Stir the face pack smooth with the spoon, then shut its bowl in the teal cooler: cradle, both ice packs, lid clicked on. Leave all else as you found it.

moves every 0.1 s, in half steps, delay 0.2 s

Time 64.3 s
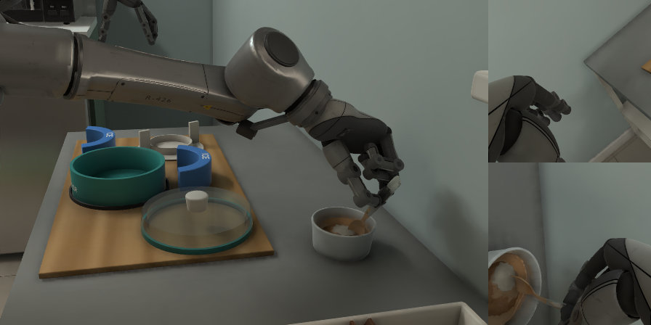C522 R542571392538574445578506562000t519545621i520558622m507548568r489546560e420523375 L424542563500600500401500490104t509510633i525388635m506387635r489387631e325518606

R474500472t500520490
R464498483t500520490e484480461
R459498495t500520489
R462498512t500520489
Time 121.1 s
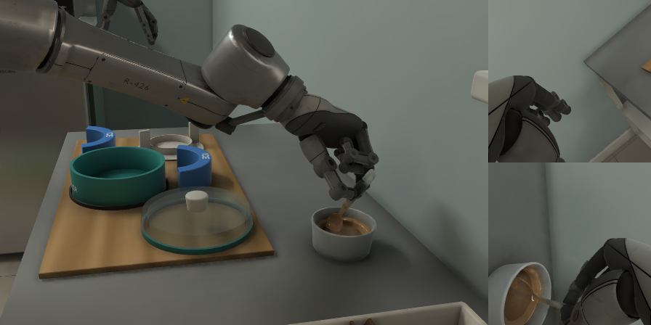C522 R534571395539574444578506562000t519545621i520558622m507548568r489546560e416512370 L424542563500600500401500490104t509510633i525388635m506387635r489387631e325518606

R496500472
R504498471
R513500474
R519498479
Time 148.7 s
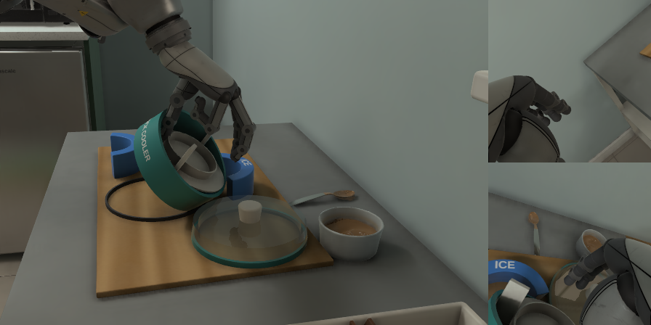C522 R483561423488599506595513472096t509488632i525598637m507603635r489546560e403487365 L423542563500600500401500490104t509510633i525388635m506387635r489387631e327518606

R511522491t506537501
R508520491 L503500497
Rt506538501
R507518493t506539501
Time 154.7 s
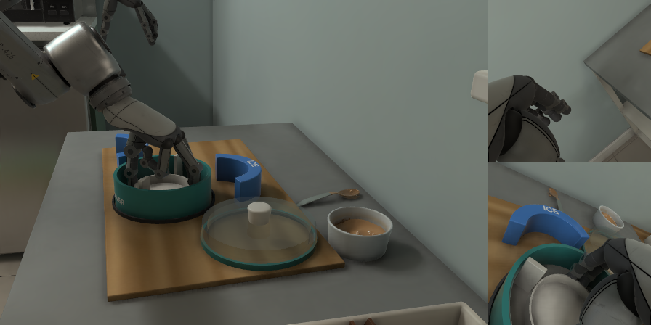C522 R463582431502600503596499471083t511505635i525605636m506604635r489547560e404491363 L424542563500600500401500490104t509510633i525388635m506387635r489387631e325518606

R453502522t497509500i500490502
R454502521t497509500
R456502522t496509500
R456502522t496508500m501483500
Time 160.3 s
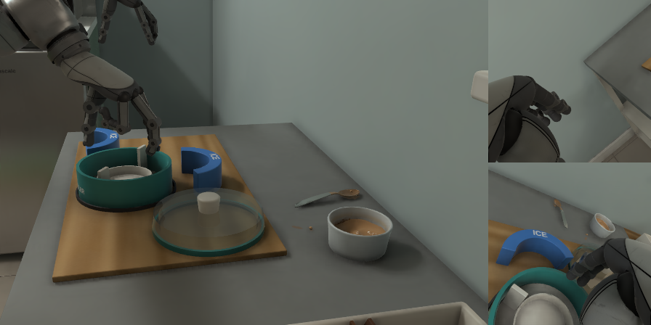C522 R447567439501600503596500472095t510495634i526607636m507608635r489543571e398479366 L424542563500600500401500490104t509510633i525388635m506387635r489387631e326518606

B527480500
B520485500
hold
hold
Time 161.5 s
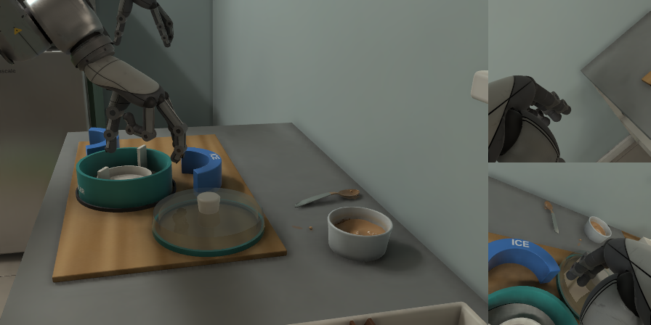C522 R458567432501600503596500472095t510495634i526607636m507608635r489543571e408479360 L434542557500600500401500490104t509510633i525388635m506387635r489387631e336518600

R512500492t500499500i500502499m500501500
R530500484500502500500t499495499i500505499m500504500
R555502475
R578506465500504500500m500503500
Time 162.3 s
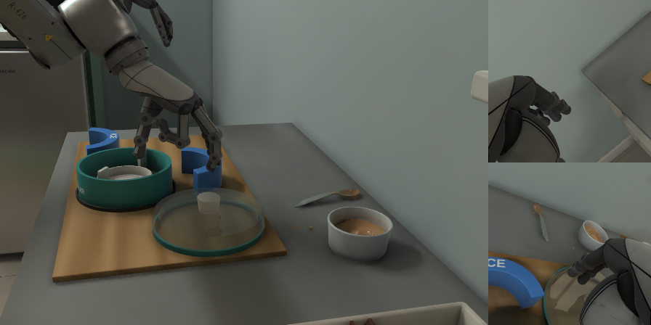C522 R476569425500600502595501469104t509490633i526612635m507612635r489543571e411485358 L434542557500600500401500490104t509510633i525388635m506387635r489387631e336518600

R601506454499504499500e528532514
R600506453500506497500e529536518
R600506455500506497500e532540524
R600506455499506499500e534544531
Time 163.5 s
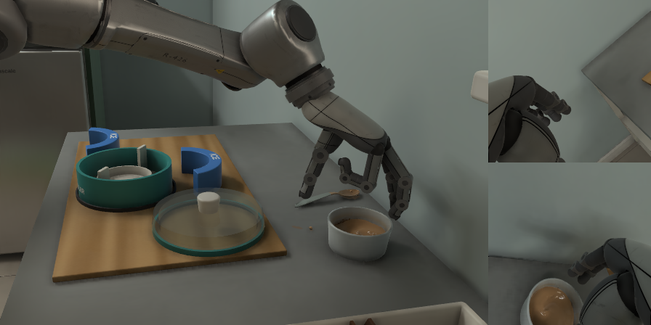C522 R536573400498600501592502460104t509491633i526612635m507612635r489543571e429511377 L434543557500600500401500490104t509510633i525388635m506387635r489387631e336518600

hold
hold
R497506500
R497516500
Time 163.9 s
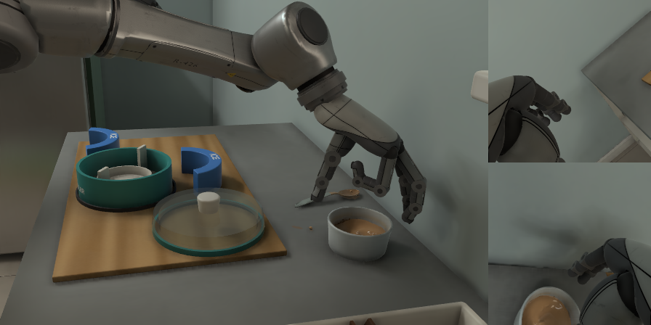C522 R537573399499600501591501460104t509491633i526612635m507612635r489543571e430512377 L434542557500600500401500490104t509510633i525388635m506387635r489387631e336518600

R497534500
R499544499
R497536497
R497520497
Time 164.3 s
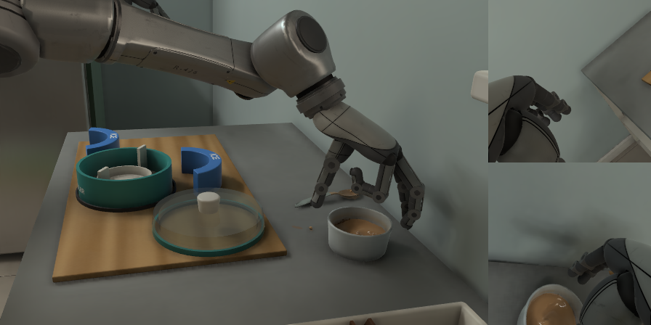C522 R537578399499600500591501460104t509491633i526612635m507612635r489543571e430515377 L434542557500600500401500490104t509510633i525388635m506387635r489387631e336518600

R497508497
hold
hold
hold
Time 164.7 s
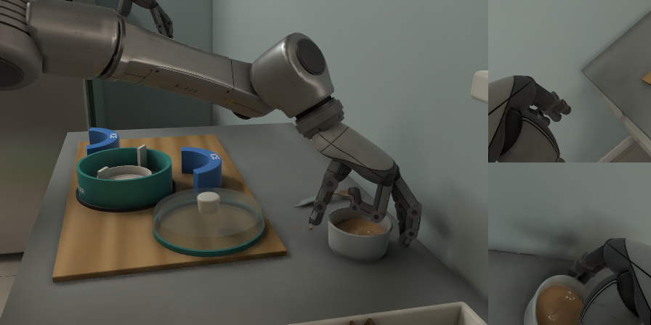C522 R537582399499600500591501460104t509491633i526612635m507612635r489543571e431516376 L434542557500600500401500490104t509510633i525388635m506387635r489387631e336518600

Rt501506500i500494500m500496500
Rt501507500i500493500m500495500
Rt501506500i500494500m500495500
Rt501506500i500495500m500494500
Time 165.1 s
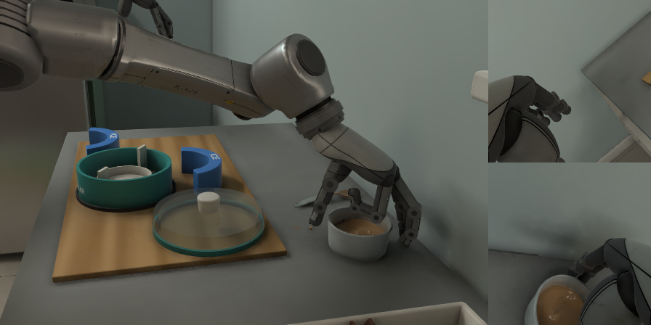C522 R538582399499600501591501460098t509494633i526608635m507610635r489543571e431516376 L434542557500600500401500490104t509510633i525388635m506387635r489387631e336518600

Rt501507500i500493500m500495500
Rt501507500m500495500
Rt500502500i500494500m500495500
Ri500498500m500495500
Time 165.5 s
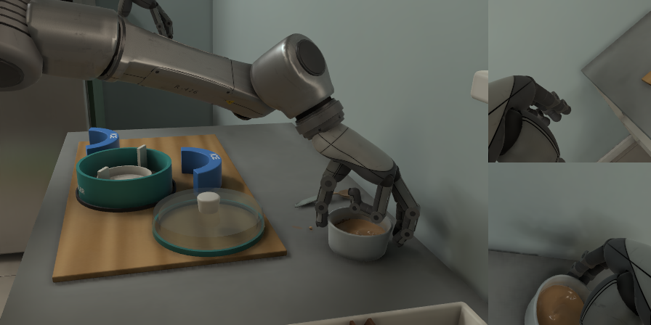C522 R537582399499600501591501460083t511502633i526600635m507603635r489543571e431516376 L434542557500600500401500490104t509510633i525388635m506387635r489387631e336518600

Rm500495500
R496498499t500504501i500497501m500500501
Rt501511501i500494501m500497500r500500499
Rt501518501i499491501m500494500r500500497
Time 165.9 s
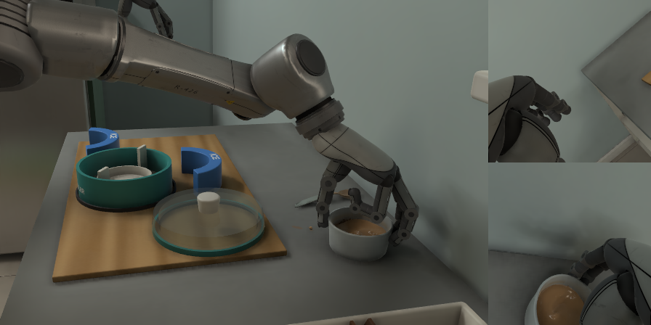C522 R538582399499600501591501460081t511502633i526599635m507599635r489543571e431516376 L434542557500600500401500490104t509510633i525388635m506387635r489387631e336518600

Rt501521499i499489500m500491499
Rt501520499r500500497
R499492499t501519499i499488500m500491499r500500497
R499482499t501519499r500500497e499494513
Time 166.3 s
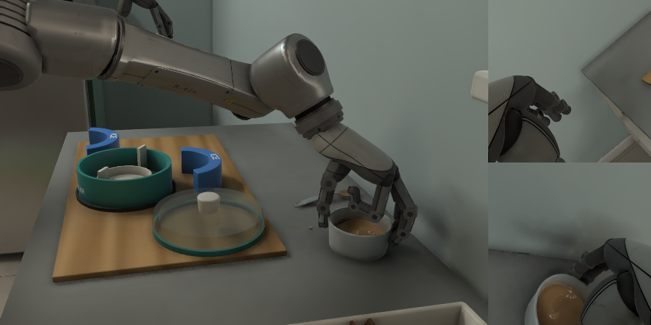C522 R537582399499600501591501460078t511505634i526598635m507599635r489543568e431516376 L434542557500600500401500490104t509510633i525388635m506387635r489387631e336518600

R496464499t501519499r500501497
R492446500t501519500r500501497
R479436505t501519500r500501497
R463440515499498499500t501519500r500501497
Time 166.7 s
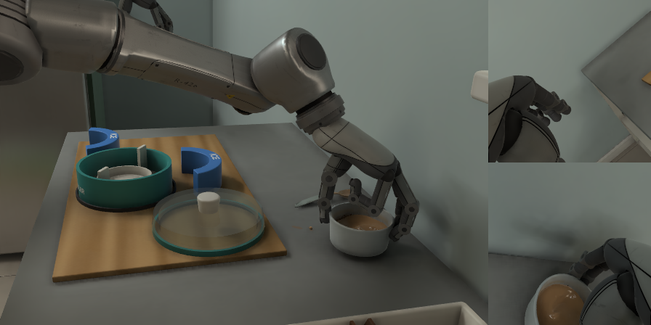C522 R537578399499600501591501460078t511504633i526598635m507598635r489544564e430512377 L434542557500600500401500490104t509510633i525388635m506387635r489387631e336517600

R442450523499496499500t501520500
R419468532500492500500t501520500r500501499e465440461
R403482539501492501500t501520500r500502499e464442459
R396488543501492501500t501519499e464450462
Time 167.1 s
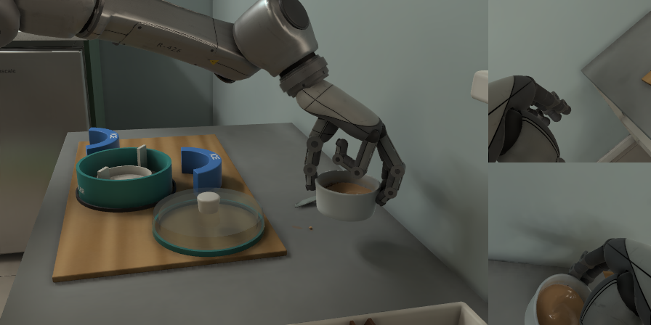C522 R528567403501600500592499461078t511504634i526598635m507598635r489545561e424500369 L434542557500600500401500490104t509510633i525388635m506387635r489387631e336518600

R395490545501492501500t501520499e467456468
R396492543500490503500t501520499e469464475
R395490545500490503500t501519500e472466480
R395490545500492503500t501519500e474470484
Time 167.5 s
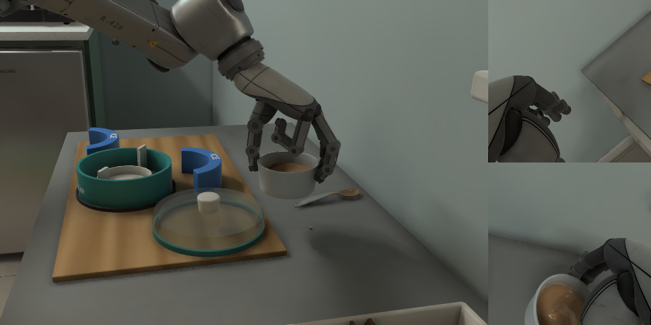C522 R507565413501600500594499467077t511504634i526598635m507598635r489547560e416490361 L434542557500600500401500490104t509510633i525388635m506387635r489387631e336518600

R395490545500492503500t501519500e475470488
R395492545500490503500t501520500e478472494
R395490545501490501500t501520499e479472500
R395490545501492501500t501520499e480472504
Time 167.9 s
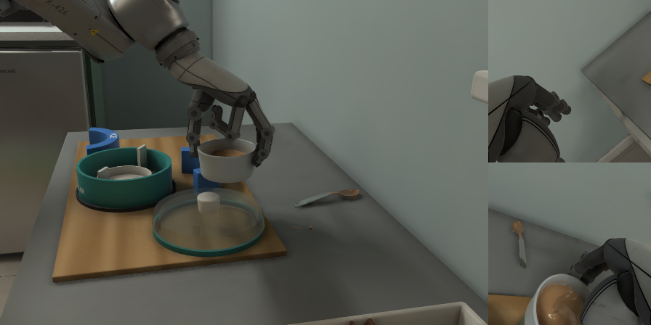C522 R485563422501600500596499473078t511504634i526598635m507598635r489547560e410483358 L434542557500600500401500490104t509510633i525388635m506387635r489387631e336518600

R396490543500492503500t501519499e483474509
R397492545500492503500t500519500e487474515
R406494542500492503500t500519500e488478519
R420498535500492503500t500519500e493482520
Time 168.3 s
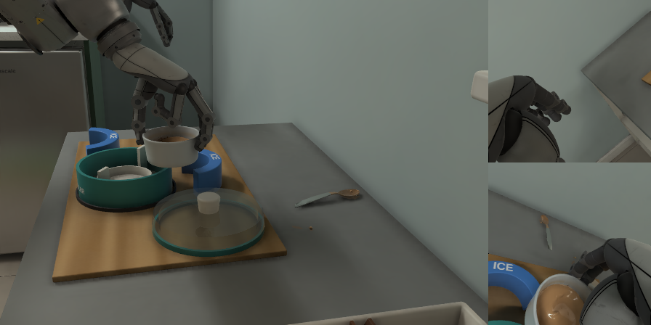C522 R464562432501600500598499479077t511504634i526598635m507598635r489547560e406477359 L434542557500600500401500490104t509510633i525388635m506387635r489387631e336518600

R440502524t500520500e498488517
R463506515t500520500e501494514
R481504507501498501500t500520499
Rt500520499
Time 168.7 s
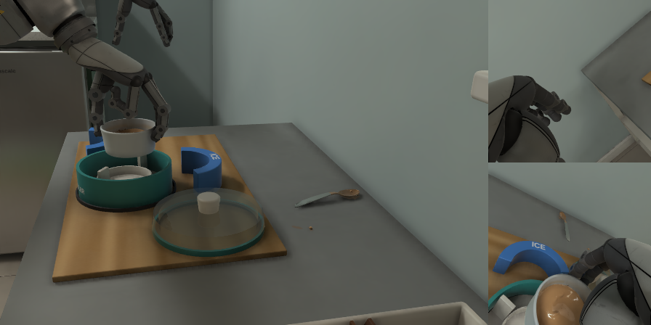C522 R449562438501600500599499484078t511504634i526598635m507598635r489547560e405474362 L434542557500600500401500490104t509510633i525388635m506387635r489387631e336518600

Rt500520499
Rt500519500
Rt500519500
R499502499t500519500
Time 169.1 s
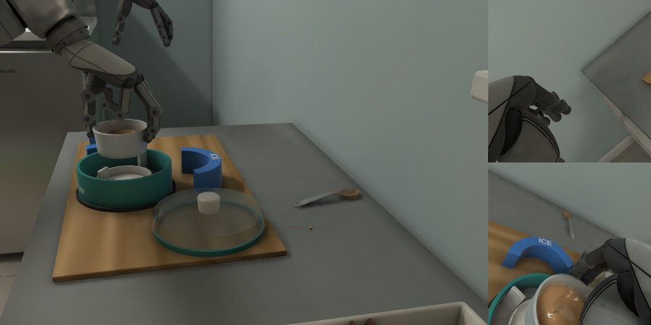C522 R447562439500600501599500484077t511504634i526598635m507598635r489547560e404474362 L434542557500600500401500490104t509510633i525388635m506387635r489387631e336518600

R499506499499500501500t500520499i499489500
R499516499t500520499
R500528497t500520499
R500538497t500519500
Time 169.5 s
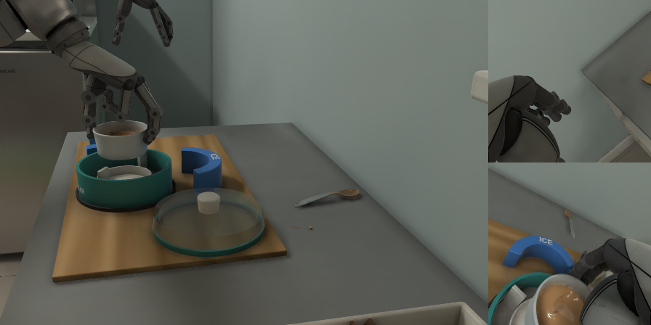C522 R447564439499600500599501484078t511504634i526598635m507598635r489547560e406475363 L434542557500600500401500490104t509510633i525388635m506387635r489387631e336518600

R499540499t500519500
R499538499t500519500
R497534497t500520500
R497526497t500520500e515514508
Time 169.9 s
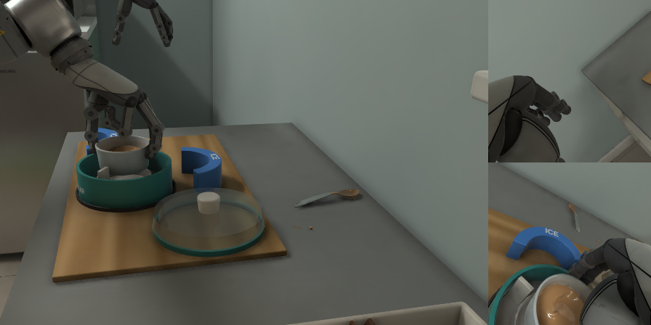C522 R448572439499600500599501484078t511504634i526598635m507598635r489547560e410480364 L434542557500600500401500490104t509510633i525388635m506387635r489387631e336518600

R499514499t500520500e509506508
R499504499t500520499
Rt500520499
Rt500520499
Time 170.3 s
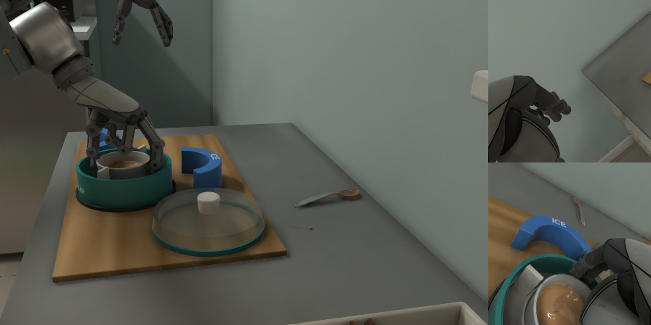C522 R448577439499600500599501484078t511504634i526598635m507598635r489547560e412481366 L434542557500600500401500490104t509510633i525388635m506387635r489387631e336518600

R499498499t500519500
Rt500519500
R499500499t500510500i499494500m500496500
Rt500501500i500501500m500500501
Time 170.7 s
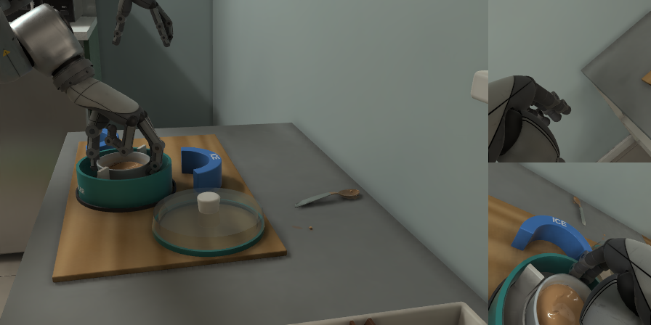C522 R448577439499600500599501484078t511504634i526598635m507598635r489547560e412482366 L434542557500600500401500490104t509510633i525388635m506387635r489387631e336518600

Rt500499500m500501500
Ri500501500
Rm500501499
Rt500499500i500501500m500501500
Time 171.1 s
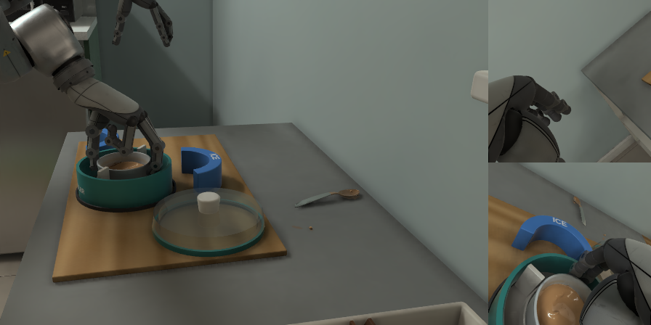C522 R448577439499600500599501484081t511502634i526600635m507600636r489547560e412482366 L434542557500600500401500490104t509510633i525388635m506387635r489387631e336518600

Rt499496500i500505500m500505500
Rt499492500i500508500m500508500r500498505
Rt499493500i500507500r500499505
Rr500499506
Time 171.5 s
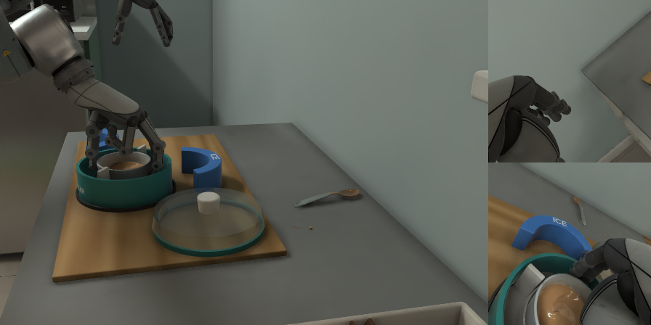C522 R448577439499600500599501484087t510499634i526603635m507603635r489547560e412482366 L434542557500600500401500490104t509510633i525388635m506387635r489387631e336518600

Ri499501500r500499506
hold
R497486497r500498504
R497468497
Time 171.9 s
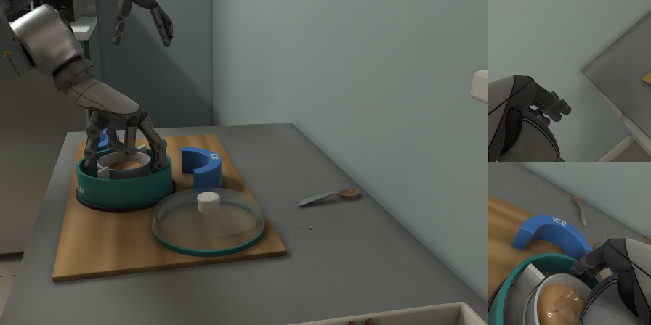C522 R448577439499600500599501484098t509494634i526608635m507608635r489545568e412482366 L434542557500600500401500490104t509510633i525388635m506387635r489387631e336518600

R499452499
R499448499
R499460499
R499478499
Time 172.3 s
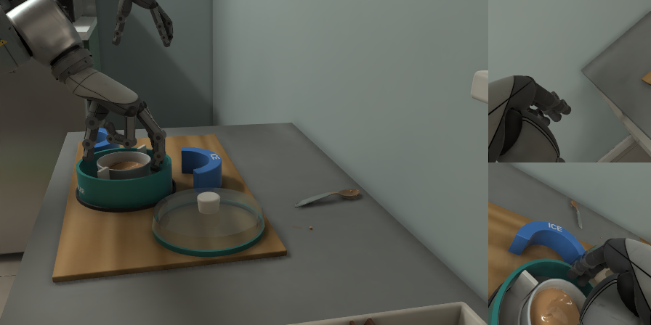C522 R448570439499600500599501484099t509494634i525609635m507608635r489543571e408478364 L434542557500600500401500490104t509510633i525388635m506387635r489387631e336518600

hold
hold
hold
R494500513500496500500t501504500i500495500m500496500e502496513
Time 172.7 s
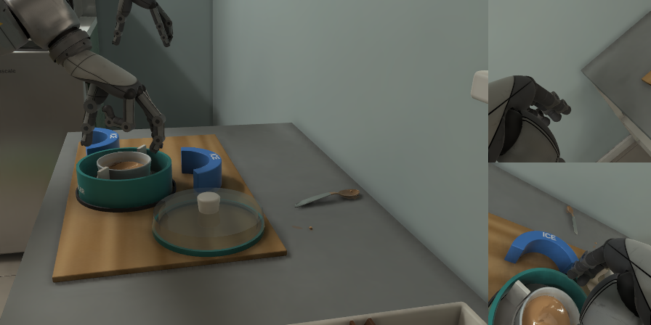C522 R447567439499600500599501484099t509494634i525609635m507608635r489543571e407476363 L434542557500600500401500490104t509510633i525388635m506387635r489387631e336518600

R487500532500488500500t501507500i500491500m500492500e505496524
R477502558501478499500t502510500i500489500m500490500e512498538
R469504582501472499500t502510500i500490500m500489500
R464506597500466500500t502510500i500490500m500489500
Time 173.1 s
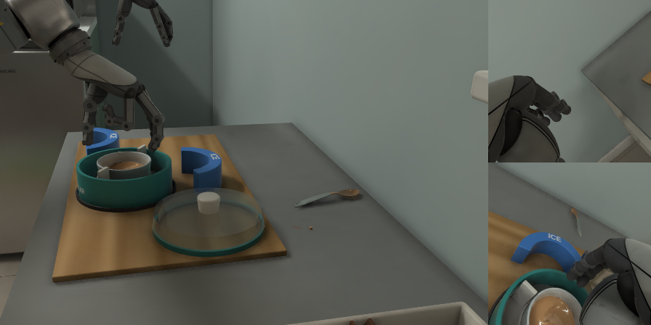C522 R446567444499600500599501490087t510499634i525601635m507603635r489543571e408475368 L434542557500600500401500490104t509510633i525388635m506387635r489387631e336518600

R461504602501464501500t502511500i500489500m500489500
R462504598503466500500t502511500i500489500m500489500e516506566
R466504591503468500500t502511500i500489500m500489500
R472502569500474500500t501509500i500495500m500495500
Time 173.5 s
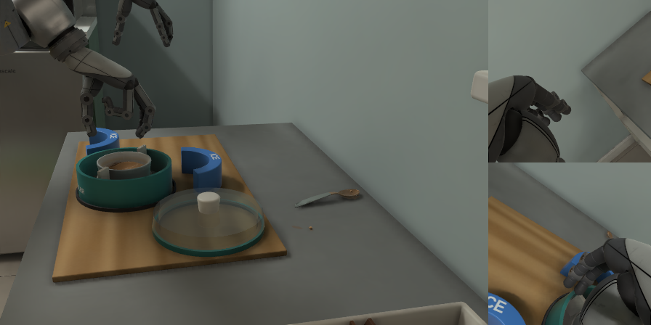C522 R438568464499600500599501514060t512512634i525588635m507589635r489543571e412476382 L434542557500600500401500490104t509510633i525388635m506387635r489387631e336518600

R481500545500484500500t500502500i500496500m500495500
R490500520503492500500t500502500
Rt499500500i500499500m500499500
Rt500507499i500497499m500497499r500501498
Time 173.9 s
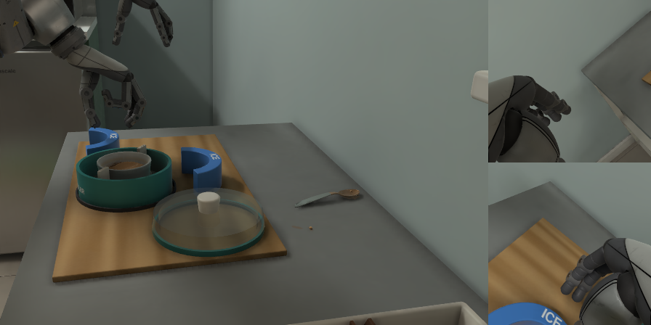C522 R434569478500600499596501530043t514521634i525580635m507580635r489543571e413477390 L434542557500600500401500490104t509510633i525388635m506387635r489387631e336518600

Rt500501500i500499500m500500501r500501500
R499498499t500503500i500499500m500498500
Rt500508499i500496500m500496499r500500498
Rt500499501i500501501m500501500r500499501
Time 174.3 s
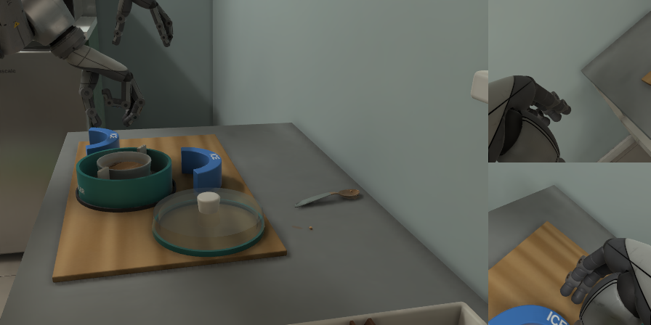C522 R434569478500600500595500530038t514524634i525578635m507578635r489544570e413477389 L434542557500600500401500490104t509510633i525388635m506387635r489387631e336518600

R500498497
Rt499495501m500503501
Ri500501500
hold
